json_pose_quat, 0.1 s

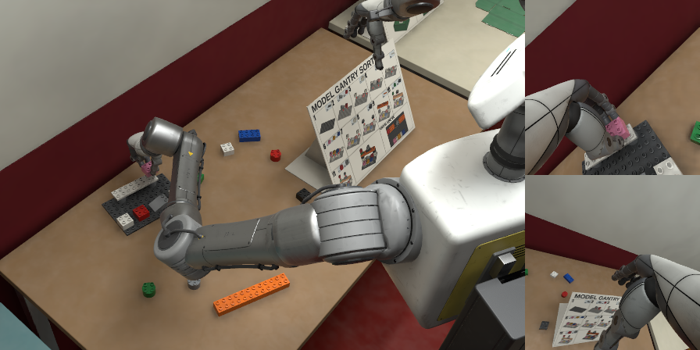R 560 -54 500, 0 0 -100, 100 0 0, 104, tips 9 -10 133, 25 112 135, 7 113 135, -11 113 131. L 749 407 83, 0 0 -100, -96 -29 0, 25, tips 15 -30 134, 24 -72 135, 6 -71 135, -11 -46 60. Base. Camera -386 624 1306, 61 -30 -74, -37 -93 7
{"right": {"position": [0.560, -0.054, 0.500], "rotation": [0.000, 0.707, 0.707, -0.002], "gripper": 0.104, "thumb": [0.009, -0.010, 0.133], "index": [0.025, 0.112, 0.135], "middle": [0.007, 0.113, 0.135], "ring": [-0.011, 0.113, 0.131]}, "left": {"position": [0.749, 0.407, 0.083], "rotation": [0.003, 0.803, -0.597, 0.000], "gripper": 0.025, "thumb": [0.015, -0.030, 0.134], "index": [0.024, -0.072, 0.135], "middle": [0.006, -0.071, 0.135], "ring": [-0.011, -0.046, 0.060]}, "base": [0.000, 0.000, 0.000]}

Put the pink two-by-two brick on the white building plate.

{"left": {"position": [0.751, 0.406, 0.073], "rotation": [-0.001, 0.802, -0.597, 0.001], "gripper": 0.010, "thumb": [0.018, -0.070, 0.116], "index": [0.022, -0.050, 0.128], "middle": [0.006, -0.052, 0.126], "ring": [-0.011, -0.045, 0.061]}}
